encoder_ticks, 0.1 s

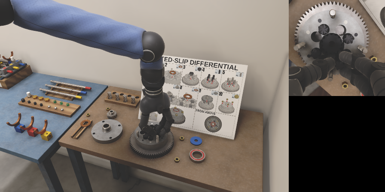R joints 109 7 105 106 66 12 -123, 534 -753 882, 0 -3 -100, 17 -99 3, 6, tips 0 -14 176, 15 13 178, -15 16 178. Torso joints 618. Base. Camera -131 -587 1524, 81 -15 -57, -22 -97 -6
3285,2130,3248,3254,2801,2182,647,6,0,-14,176,15,13,178,-15,16,178,618,0,0,2048

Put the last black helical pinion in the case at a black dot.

3281,2131,3251,3253,2800,2177,647,0,0,-6,173,15,7,175,-15,8,175,618,0,0,2048
